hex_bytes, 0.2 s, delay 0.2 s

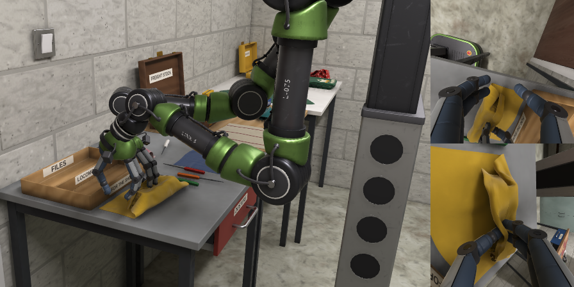R -160 528 1169, 55 77 -33, 66 -64 -39, 0, tips 0 -5 146, 12 8 148, -12 7 148. L -213 483 1011, 0 100 0, -98 0 20, 40, tips 0 29 146, 12 -28 147, -12 -28 147. Base. Camera 1381, 2 33 94, 100 -5 0

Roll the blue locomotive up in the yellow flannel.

8017C8825800800800FFF800800800800800800800800800800800800800800800AE6800800800800800800800800800800800800
